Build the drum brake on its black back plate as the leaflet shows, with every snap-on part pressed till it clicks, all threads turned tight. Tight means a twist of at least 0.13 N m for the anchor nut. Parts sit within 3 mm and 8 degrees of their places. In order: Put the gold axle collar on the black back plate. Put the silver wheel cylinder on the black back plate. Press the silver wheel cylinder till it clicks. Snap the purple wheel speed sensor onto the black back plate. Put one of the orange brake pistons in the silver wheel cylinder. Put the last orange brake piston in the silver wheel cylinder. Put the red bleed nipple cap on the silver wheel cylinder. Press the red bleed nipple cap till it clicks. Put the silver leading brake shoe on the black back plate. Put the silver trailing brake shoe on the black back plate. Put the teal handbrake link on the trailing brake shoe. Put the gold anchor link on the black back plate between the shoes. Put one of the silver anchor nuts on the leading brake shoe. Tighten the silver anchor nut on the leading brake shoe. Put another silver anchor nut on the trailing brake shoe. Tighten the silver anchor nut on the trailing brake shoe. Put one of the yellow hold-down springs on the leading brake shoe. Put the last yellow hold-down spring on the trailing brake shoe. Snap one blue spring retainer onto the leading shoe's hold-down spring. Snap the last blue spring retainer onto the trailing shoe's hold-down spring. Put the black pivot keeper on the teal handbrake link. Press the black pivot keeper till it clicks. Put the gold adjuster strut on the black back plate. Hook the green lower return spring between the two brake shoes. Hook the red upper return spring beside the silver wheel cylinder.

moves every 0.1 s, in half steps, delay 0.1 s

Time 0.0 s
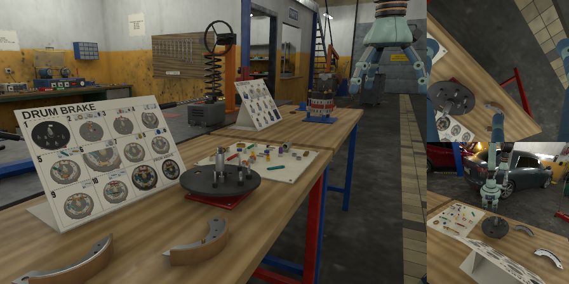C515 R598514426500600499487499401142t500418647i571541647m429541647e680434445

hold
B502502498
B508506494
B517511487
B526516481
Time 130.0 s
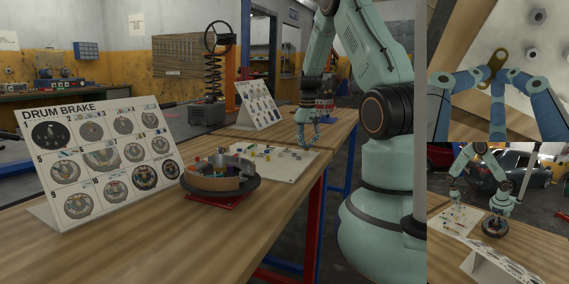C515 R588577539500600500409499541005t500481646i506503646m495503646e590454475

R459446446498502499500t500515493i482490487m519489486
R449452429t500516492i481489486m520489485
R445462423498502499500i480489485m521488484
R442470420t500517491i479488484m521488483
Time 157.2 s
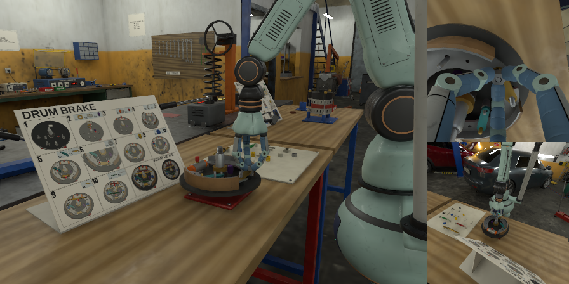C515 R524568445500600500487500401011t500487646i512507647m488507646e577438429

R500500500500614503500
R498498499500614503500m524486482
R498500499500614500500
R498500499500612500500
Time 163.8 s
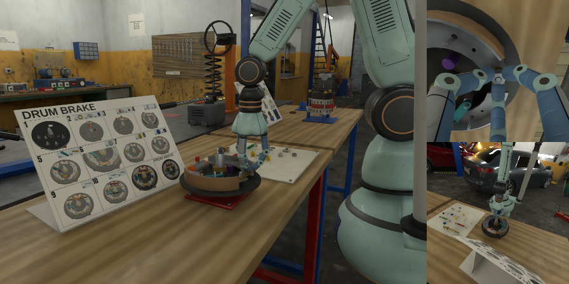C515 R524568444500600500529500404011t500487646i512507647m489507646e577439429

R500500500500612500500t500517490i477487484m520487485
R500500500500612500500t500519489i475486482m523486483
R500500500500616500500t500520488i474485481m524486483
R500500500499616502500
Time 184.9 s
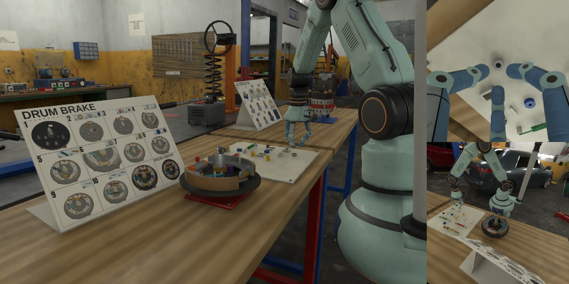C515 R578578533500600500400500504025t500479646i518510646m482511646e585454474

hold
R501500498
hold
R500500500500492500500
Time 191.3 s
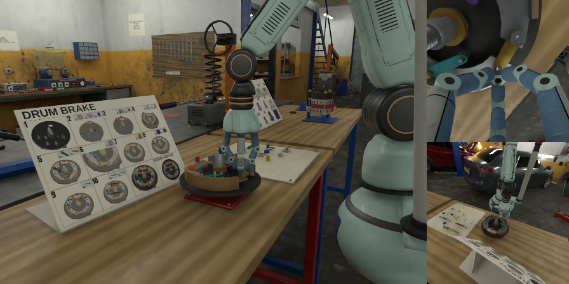C515 R517565433500600500583500445011t500488646i512507646m488507646e576439427

R500512500
R500514500
R500514500
hold
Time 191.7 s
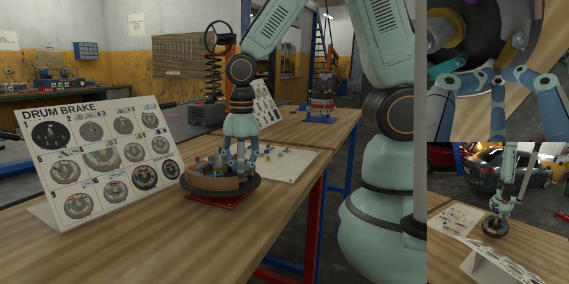C515 R518567433500600500583500445010t500488646i512507646m488507645e574439427

R500502500
hold
hold
R500502500500548500500
R500502500500596500500
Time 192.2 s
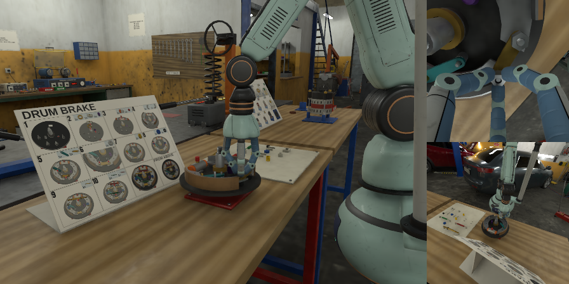C515 R518567433500600500580500441010t500488646i512507646m488508645e574439427

R500504500500614500500
R498504499500616500500m523484483
R498504499500616500500
R498504499500616500500
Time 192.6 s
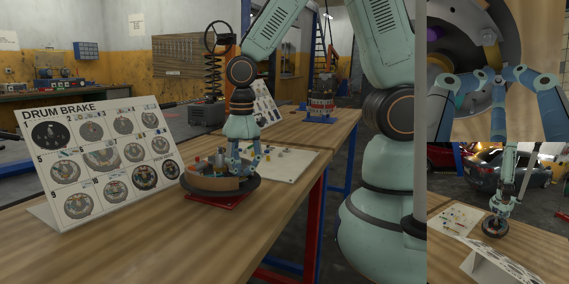C515 R518568433500600500509500400010t500487646i512506646m489507645e573439427

R498504499502616501500
R497504500502616501500
R497504500499616502500
R497506500499616502500
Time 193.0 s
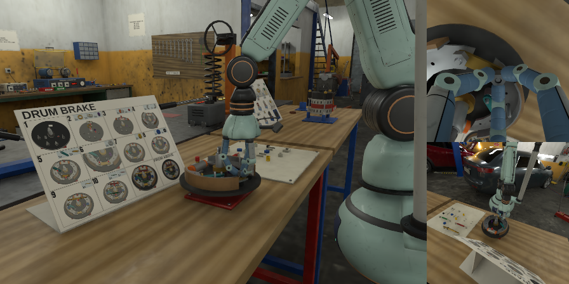C515 R518568433500600501438500422010t500487646i512506645m489507645e574439427

R497506500500616500500
R497506500500616500500
R497506500499616502500i476489484m522485484
R497506500499614502500
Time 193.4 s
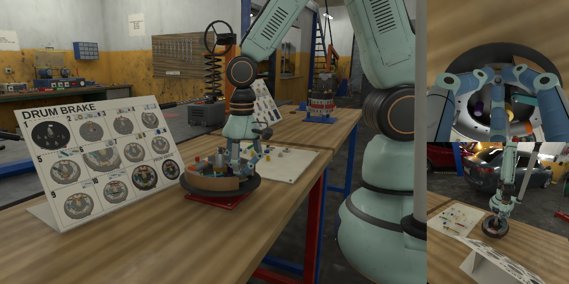C515 R518568433500600500400500509010t500487646i512506645m488507645e573439427

R499506502500616500500
R499508502500616500500
R499508502500616500500
R499508502500616500500
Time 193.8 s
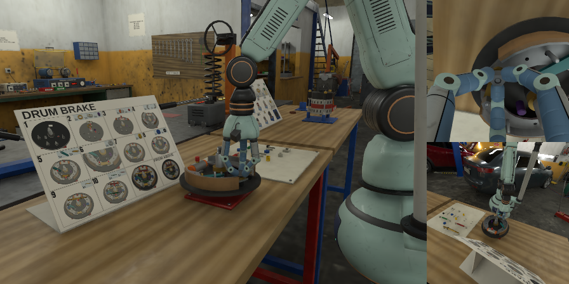C515 R518568433500600500434500575010t500487646i511506645m488506645e573439427

R499508502500616500500
R500508500500614500500
R500508500502614501500
R500508500500616500500
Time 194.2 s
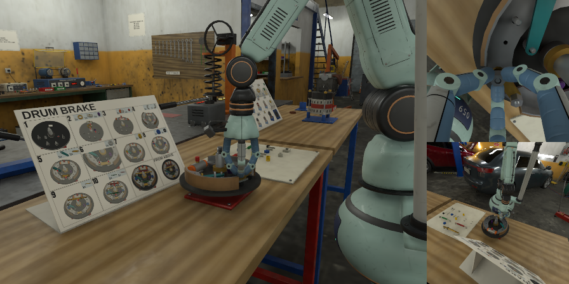C515 R518568433500600500526500597010t500487646i511506645m488507645e573439427

R500510500500616500500
R500510500500608500500t500515492i482490488m518489488
R500508500500568500500t500505498i493496497m507496497
Rt500499500i501500500m499500500
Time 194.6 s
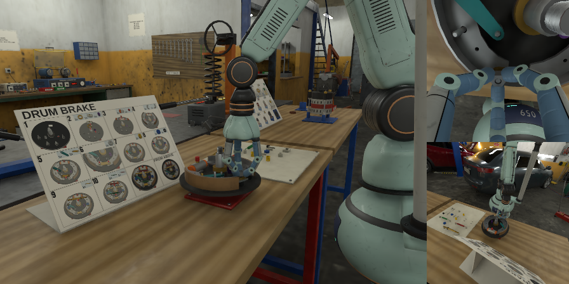C515 R518568433499600500587501549011t500487645i512507645m488507645e573439427

R500510500501504498500t500497500i502501500m498501500
Ri501501500
hold
R500502500500492500500
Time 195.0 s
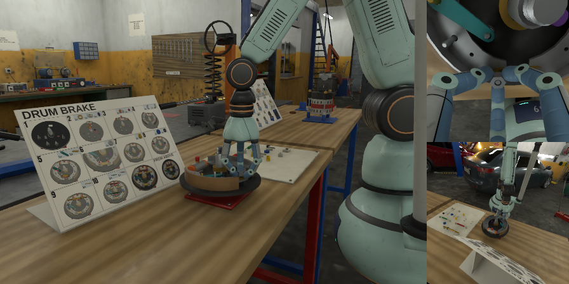C515 R518569433500600501589500545015t500484646i513507645m486508646e572440427

R498496499500452500500i501501501m500499500
R498492499498410499500
R500488500498390499500
R500488500500386500500
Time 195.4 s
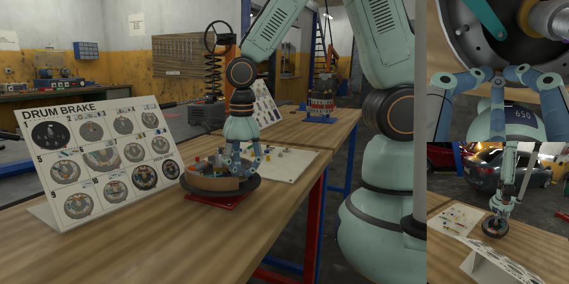C515 R517568433500600500560500580017t500484646i514509646m484508646e574439427

R501492498500384500500
R501494498500384500500t500501500m503500499
R500496500498386499500t500499500m501500500
R500500500498386499500i501500500m500501500
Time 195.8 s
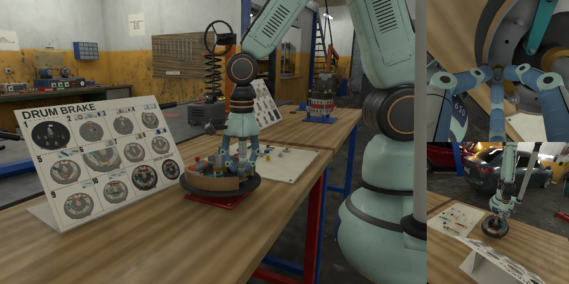C515 R518566433500600500476500597016t500484646i514508646m486508646e575439427

R499502502500386500500t500498501m499501501
R500500500500386500500
R500500500501386498500i501501501
R500500500501384498500m499500500
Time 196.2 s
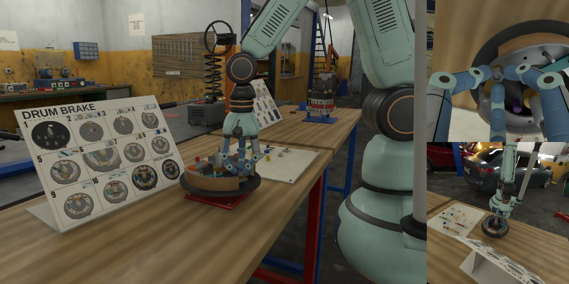C515 R517566433500600500411500545019t500482647i515508646m485509646e575439427

R500500500500386500500
R500500500500386500500
R500500500500386500500
R500500500501386498500
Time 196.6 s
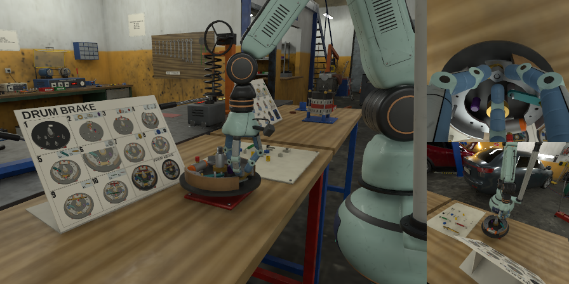C515 R517566433499600500408500461020t500482647i516509647m484509646e575439427

R500500500501384498500
R500500500498386499500
R500502500498386499500
R500504500500386500500
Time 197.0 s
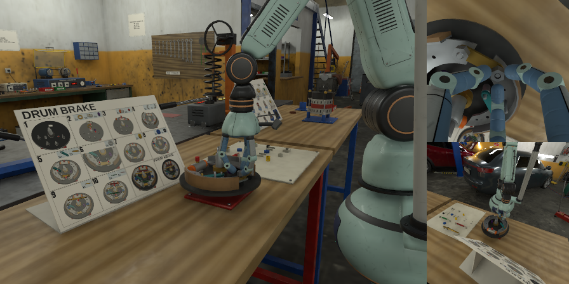C515 R517566433500600500472500404020t500482647i516509647m484509646e575439427

R500504500500388500500
R500504500500388500500
R500506500500386500500
R502506501500392500500
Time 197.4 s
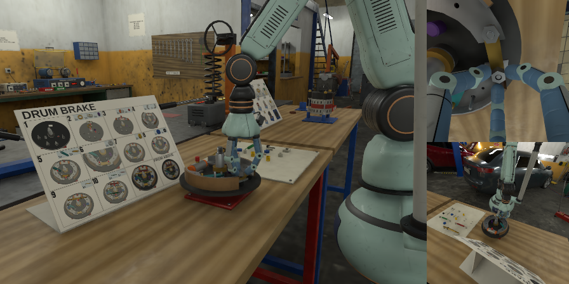C515 R517567433500600500555500416020t500482647i516510647m484507646e574439427

R500504500500434500500m499503501
hold
R500500500502496501500
hold
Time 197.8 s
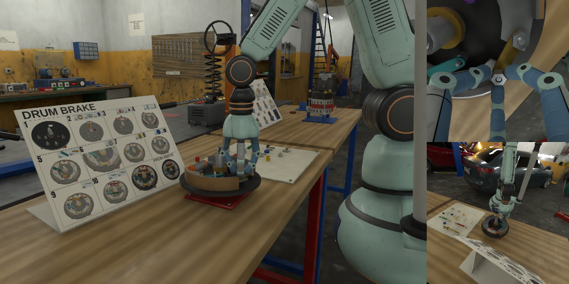C515 R517567433500600500583500445020t500482647i516509647m484509646e574439427

hold
Rt500505500i495497500m504497500
hold
Rt500505500i495497500m504497500
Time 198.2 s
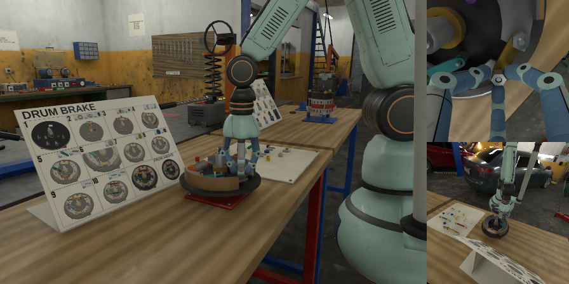C515 R517567433500600500584501445017t500484647i514508647m485509647e574439427

Rt500501500i498499499m501500500
Rt500508496i488493493m510494494
Rt500516491i479488486m520489487
R500500500500508500500t500521487i473484480m526485481
R500498500500548500500t500518490i476486484m522487485
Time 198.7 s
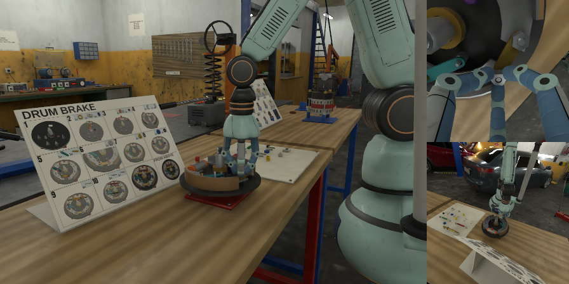C515 R517568433500600500583500444011t500487646i512507647m488507646e574439427

R500498500500592500500t500514493i481489488m517490489
R500498500500612500500t500515492i480489487m518489488
R498498499500616500500t500517490i477487484m521487486
R498498499500616500500t500519489i475486482m523486484
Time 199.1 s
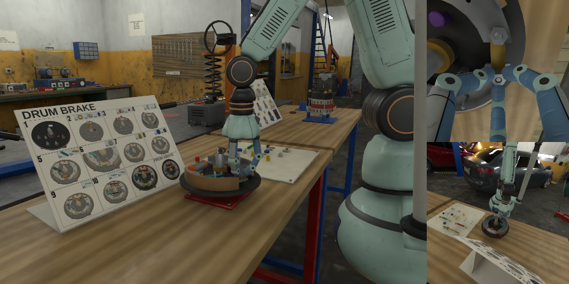C515 R518568433500600500530500405011t500487646i512507647m488507646e573439427

R498498499499616502500t500520488i473486481m524486483
R498498499499616502500
R498498499500616500500m523486483
R498498499500614500500
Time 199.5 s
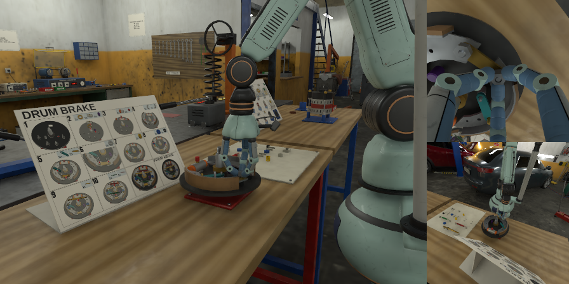C515 R518568433500600500446500416011t500487646i512506646m489507646e573439427

R498498499502616501500
R498498499502614501500
R498498499500612500500
R498498499499616502500
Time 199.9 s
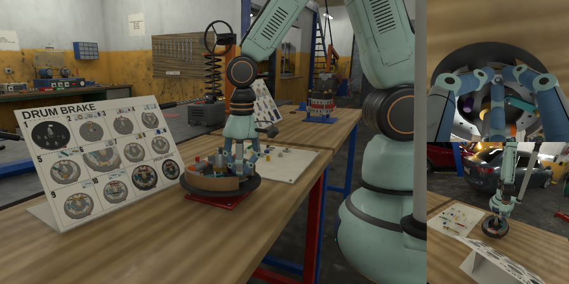C515 R518568433500600500401500487010t500487646i512506646m488506646e573439427

R497500500500616503500
R497498500502614501500
R497498500500614500500
R497498500500616500500
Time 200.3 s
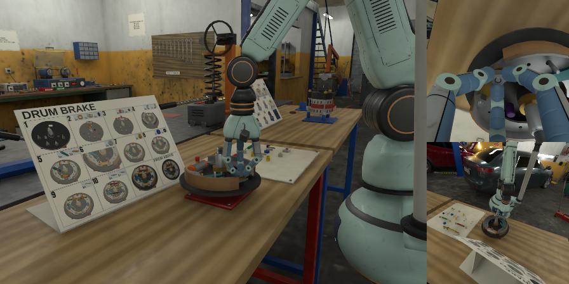C515 R518568433500600500426500568011t500487646i512507646m488506646e573439427

R499498502500616500500
R500498500500614503500
R500498500502612501500
R499498502500614500500
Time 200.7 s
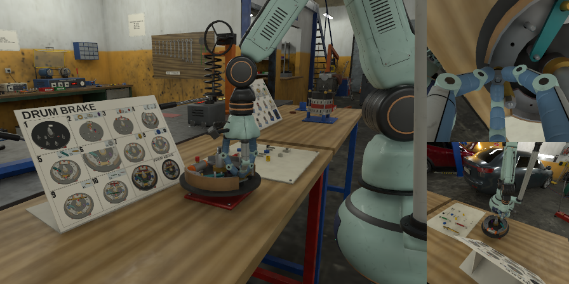C515 R518568433500600500506500600011t500487646i512507646m488506646e573439427

R499498502500614500500
R500498500502616501500
R500498500502608501500t500516491i481489487m519490488
R500498500500564500500t500505498i493496497m507496497
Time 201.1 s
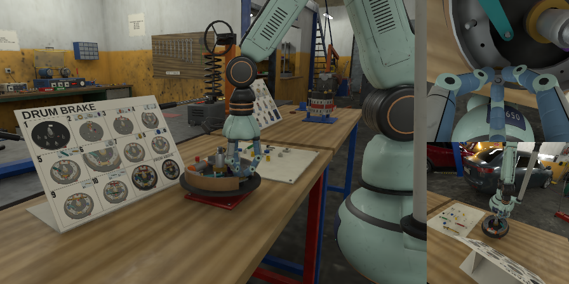C515 R518568433500600500580500561011t500487646i512507646m488506646e573439427

R500498500500522500500t500499500i501500500m499500500
Rt500497500i502501500m497501500
Rt500497499i502502499
hold
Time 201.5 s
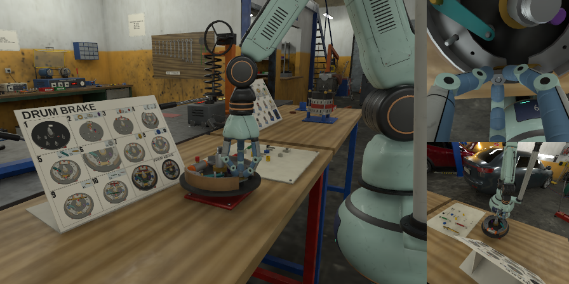C515 R518568433500600500590500544016t500485646i514508647m485508646e574439427

Rt500499500
Rt500499500i501501500
R500500500500492500500m500501500
R500498500500452500500t500499500i501500500m499501500
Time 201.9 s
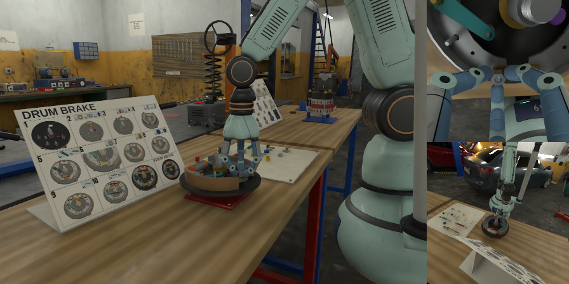C515 R518568433500600500589500546019t500483646i515509646m485508646e574439427

R500496500498408499500
R500494500498388499500
R500494500500386500500
R500494500500386500500t500499501
